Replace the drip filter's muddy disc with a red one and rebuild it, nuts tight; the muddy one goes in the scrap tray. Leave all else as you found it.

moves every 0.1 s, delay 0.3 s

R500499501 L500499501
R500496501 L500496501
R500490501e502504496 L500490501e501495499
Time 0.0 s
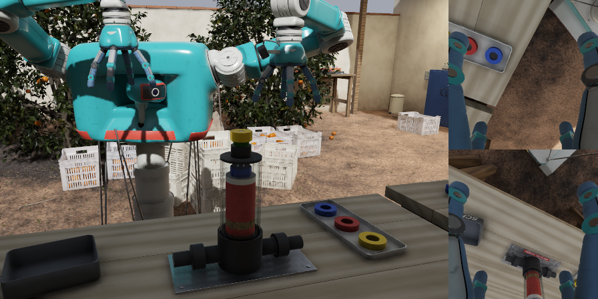C515 R442515461500600499600500494126t500427623i572500623m500572623r428500623e370473469 L538524464501600500400501505126t500573623i573500623m500427623r427500623e580484522

R500483501e503502494 L500483501e501489498
R500477501e503495496 L500477501e502486497
R500473501e504490498 L500472501e501487495
R500474501e503488499 L500474500e501487495
R499478500e502488499 L500478500e501486497
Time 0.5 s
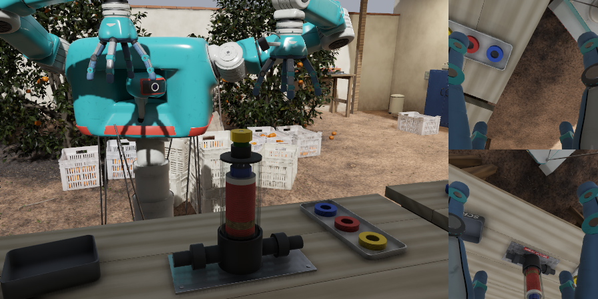C515 R442510461500600499600500494126t500427623i572500623m500572623r428500623e371473468 L538519465501600500400501505126t500573623i573500623m500427623r427500623e580482522

R500479500e502488499 L500479501e501485498
R500479501e502487499 L500479501e501484499
R500478501e502487499 L500478501e501484498
R500479501e503488499 L500478501e501484498
R500483500e502490498 L500483500e501483500
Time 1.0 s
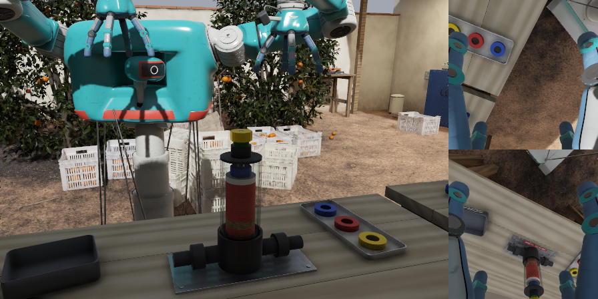C515 R442497461500600499600500494126t500427623i572500623m500572623r428500623e372467467 L538506464501600500400501505126t500573623i573500623m500427623r427500623e581474519

R500490500e502497498 L500491500e500487500
Re501502499 Le500497499
hold
hold
hold
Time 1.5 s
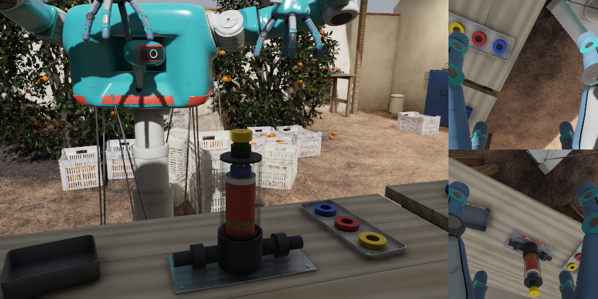C515 R442489461500600500600500494126t500427623i572500623m500572623r428500623e373461466 L538498464501600500400501505126t500573623i573500623m500427623r427500623e581465519

hold
B504500500
R500499501 B513500500
B520500500
B518500500
hold
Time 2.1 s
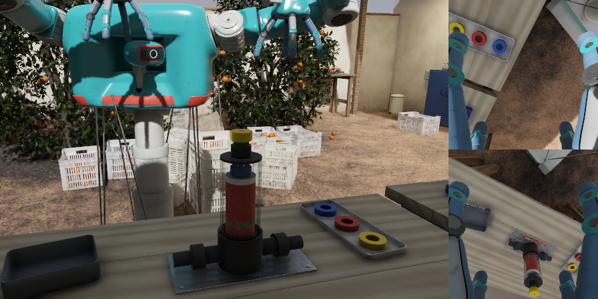C515 R442489461500600499600500494126t500427623i572500623m500572623r428500623e374462465 L538498464501600500400501505126t500573623i573500623m500427623r427500623e581466518

hold
hold
hold
hold
hold
